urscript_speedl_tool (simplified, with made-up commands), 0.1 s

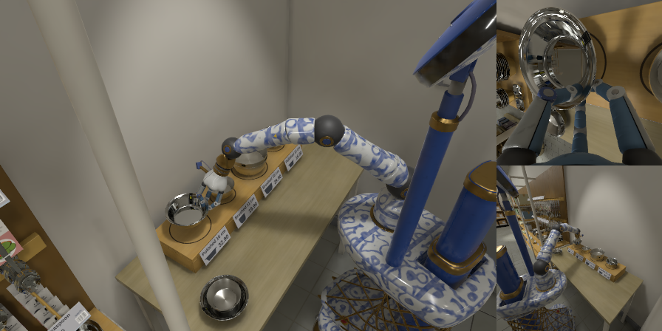R -214 933 893, -48 85 -21, 78 52 34, 5, tips 0 -2 143, 12 9 148, -12 9 148. Camera 1107, -4 65 76, 100 5 0

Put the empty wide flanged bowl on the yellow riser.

speedl(in_tool([-0.003, 0.002, 0.015, 0.00, 0.00, 0.00]), a=5)
rq_move(245)
set_thumb([0.000, 0.000, 0.000])
set_index([0.000, 0.000, 0.000])
set_middle([0.000, 0.000, 0.000])
